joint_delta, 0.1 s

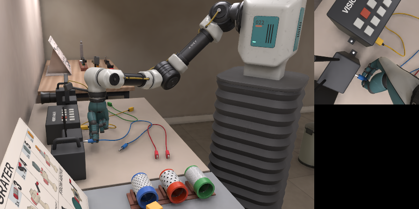R joints 24 32 75 36 -96 128, 497 -446 54, 50 50 -71, -50 -50 -71, 7, tips 14 36 124, 23 58 125, 6 57 125, -10 43 56, -22 42 51. Torso joints 417. Base. Camera 1169 239 503, -80 -50 -32, -54 84 4

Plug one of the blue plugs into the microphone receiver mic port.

R504500494498502498493t504517494i498491497m500494497r500499501l501499501
